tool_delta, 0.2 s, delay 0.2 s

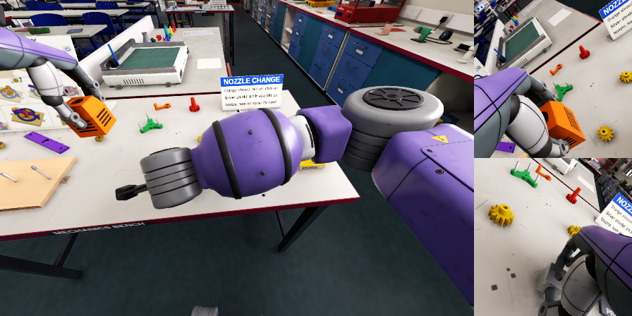R -118 371 248, -1 100 9, -12 -9 99, 14, tips 17 26 107, 18 65 108, 6 45 63, -10 43 56. L -281 173 266, 0 100 -1, 12 -1 -99, 45, tips 15 -18 124, 24 -78 126, 6 -78 125, -10 -44 55. Camera 380, 0 75 66, 100 0 0

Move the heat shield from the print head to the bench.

R500500504500500500504t500497500i500503500m500500500r500499500 L500500500500500500485t501481496i499510499m500508498r500500500
